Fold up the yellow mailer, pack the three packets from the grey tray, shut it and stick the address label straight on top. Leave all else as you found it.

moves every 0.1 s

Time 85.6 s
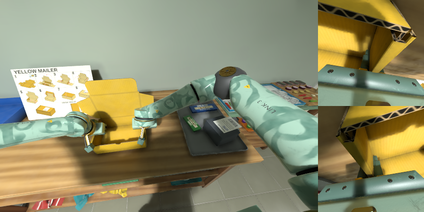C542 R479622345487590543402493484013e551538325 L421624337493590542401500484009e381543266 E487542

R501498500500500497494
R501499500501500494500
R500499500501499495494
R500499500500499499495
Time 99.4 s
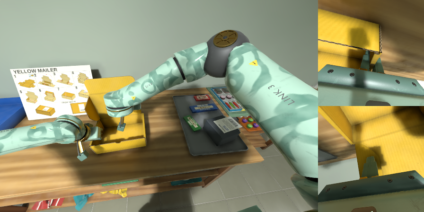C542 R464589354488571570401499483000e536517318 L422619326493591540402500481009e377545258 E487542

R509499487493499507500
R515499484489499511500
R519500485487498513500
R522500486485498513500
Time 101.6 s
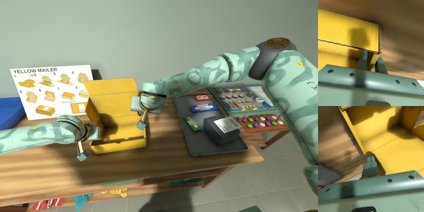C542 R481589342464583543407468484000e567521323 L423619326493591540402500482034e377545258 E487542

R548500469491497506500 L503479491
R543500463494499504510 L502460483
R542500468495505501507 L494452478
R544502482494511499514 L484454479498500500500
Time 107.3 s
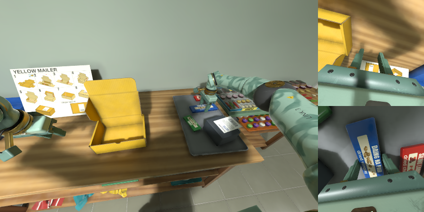C542 R574624389500600500482500598058e586547321 L399591313494594533402500482040e367534231 E487542

hold
R500499499500500500497
hold
R500499500500500500497
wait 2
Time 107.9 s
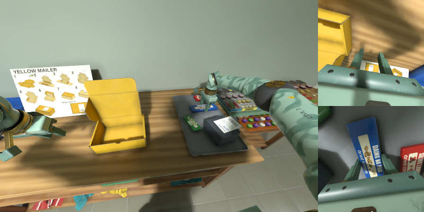C542 R575624389500600500482500598057e587547321 L399591313494594533402500482040e367534231 E487542

hold
hold
R500476499
R499453499
R498440498
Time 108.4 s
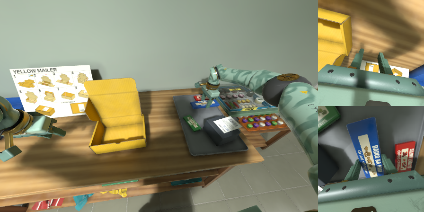C542 R574612389500600500482500598057e590541320 L399591313494594533402500482040e367534231 E487542

R495444495
R483457486
R469473475
R460486466
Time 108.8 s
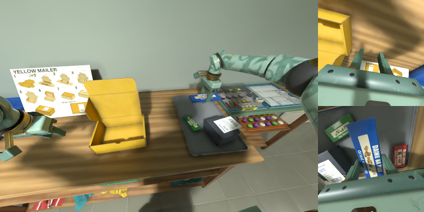C542 R566597382500600501482499598057e595530317 L399591313494594533402500482040e367534231 E487542

R457494464
R455498463
R455499463
R455499463
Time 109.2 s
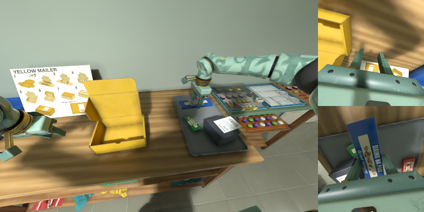C542 R548596366501600501482500598057e598527315 L399591313494594533402500482040e367534231 E487542

R455499463
R455499463
R455499463499501501500
R455499464e479496509
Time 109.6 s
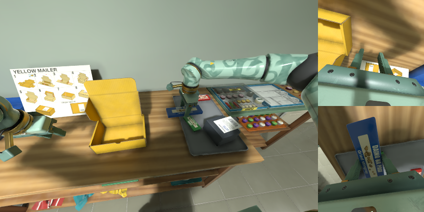C542 R530596351500600500483500598057e594526317 L399591313494594533402500482040e367534231 E487542

R454500463
R455499463
R456499464
R456499464
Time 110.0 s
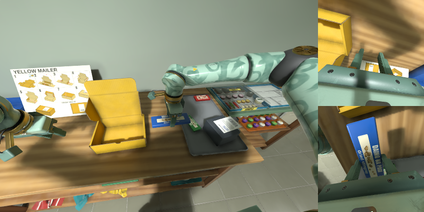C542 R512597335500600500483500598057e583525321 L399591313494594533402500482040e367534231 E487542

R455499464
R454500465
R453499468
R450499476
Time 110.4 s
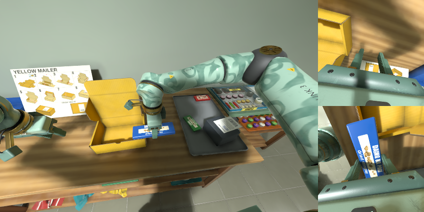C542 R492597321500600500483500598057e566526324 L399591313494594533402500482040e367534232 E487542

R447499484
R444499490
R443499493
R444499498
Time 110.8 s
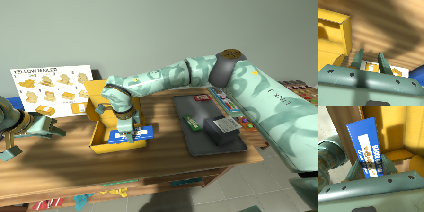C542 R469597317501600500483500598057e543527322 L399591313494594533402500482040e367534232 E487542

R447500504
R459504522
R474512537
R489529534
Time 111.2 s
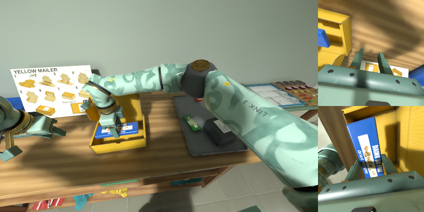C542 R455599324501600500483501598057e526531316 L399591313494594533402500482040e367534232 E487542

R497544521
R500554510
R501552504
R502534502
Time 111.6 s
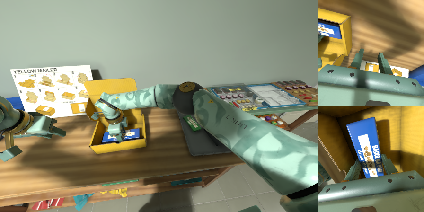C542 R453621329500600499482501598057e521544314 L399591313494594533402500482040e367534231 E487542

R502513502
hold
hold
hold
R500501500
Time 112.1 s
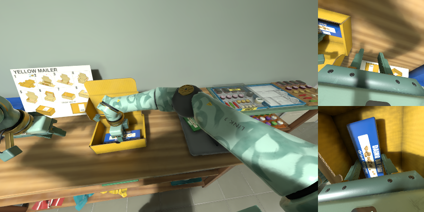C542 R453623329500600500482500598057e521547314 L399591313494594533402500482040e367534231 E487542

R500504500
R501505499
R501505499
R500505500
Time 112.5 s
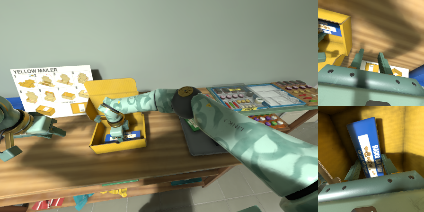C542 R453625329500600500482500598057e521548314 L399591313494594533402500482040e367534231 E487542

R500505500
R500499500
hold
hold
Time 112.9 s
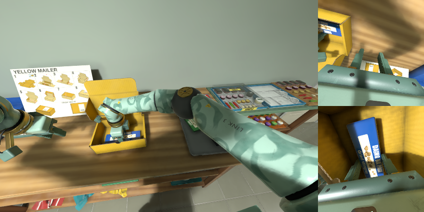C542 R453625329500600500483500598057e521548313 L399591313494594533402500482040e367534231 E487542

hold
hold
hold
R500499500500500500519
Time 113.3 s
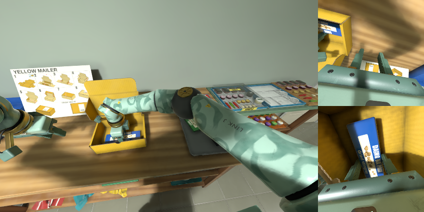C542 R453625329500600500482500598062e521548314 L399591313494594533402500483040e367534231 E487542

hold
hold
hold
R500491499
R500470499500501500500
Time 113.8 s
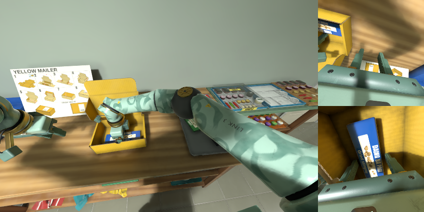C542 R453624329500600500482500598076e521547314 L399591313494594533402500482040e367534231 E487542

R500451498
R501444496
R503449488
R507462471499501499500
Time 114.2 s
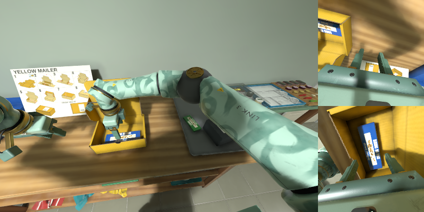C542 R454603327499600500483500599076e524533316 L399591313494594533402500482040e367534231 E487542

R517477464499504499500
R533489472500510500500
R548496486500516500497
R556499497499519500500
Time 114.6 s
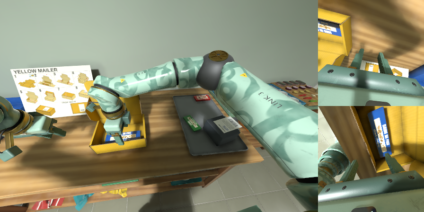C542 R466596317499600501496499600073e538527321 L399591313494594534402500483040e367534232 E487542

R557500503499520499500
R556501506499520499500
R556501511499521499500
R554500518499521499500
